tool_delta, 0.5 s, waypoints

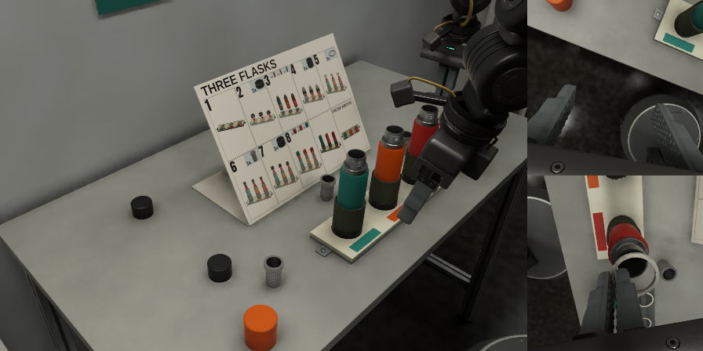R 361 457 917, -2 100 1, -79 -2 62, 5. L 211 415 530, -21 96 16, 60 0 80, 74. Base. Camera 687, 0 58 81, 100 0 0

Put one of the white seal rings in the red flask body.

R501499522500500500501 L500499500 B500500500
